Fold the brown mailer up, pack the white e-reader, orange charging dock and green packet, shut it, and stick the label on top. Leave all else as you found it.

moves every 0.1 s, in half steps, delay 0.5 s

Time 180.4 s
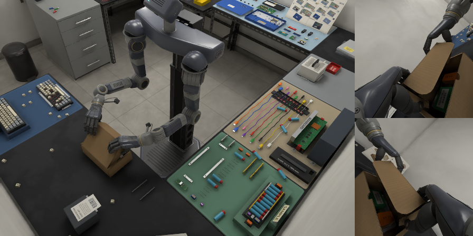C549 R397791475487578438506439421055t515512624i521582625m504582625r488582622l473585609e447791581 L431791445441578480579561503055t516488625i521418625m504418625r488418621l473416609e528791510

R504486506532510480500t499498500i500501500m500503500r500503500l500502499 L554464472502496498500t499498501i500503500m500502500r500501500l500502500
R504486504532508480500 L558468478508490497500t500494500i500502500m500502500
R504486504530508480500t500498500i499500500m500503500r500503500l500503499e428480468 L561474485516480495500t500496500i500503500m500503500r500503500l499504500
R504486504529510482500i500499500 L561474489518474495500t500494500i500503500
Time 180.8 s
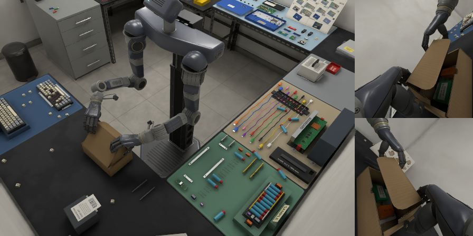C549 R396790479487588454507454411064t516508624i521588625m504585625r488585622l473588609e439790578 L438788443450583477585552501060t516491624i521415625m504417625r488416621l473413609e527791508

R504488504529512482500t500497500i500501500m500503500r500503500l499505498 L563476489518474495500t500486498i500508499m500504499r500504500l500504500
R506488502529514482500 L563476487518476495500t500499500i500501500m500501500
R506488500527516482500t500496500i500501501m500503500r500504500l500504499 L559476487518478495500t500490499i500506500m500504500
R508486501527516482500i501500501 L537486493510486497500t499506501i501499500m500501500
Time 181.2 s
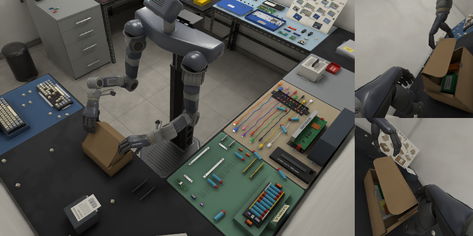C549 R397787481500598479495479402070t515505624i521591625m504589625r488589622l473588609e425787572 L452780437453586478586550512054t516486624i520418625m504418625r488417621l473416609e527791506

R510486501525516484500i501500501m500503500 L512496499504494498500m500501500
R514492497519522491500t500499500i501499500r500501500
R519498491512528501500t500499500r500501500l500501500
R525502490505532508500
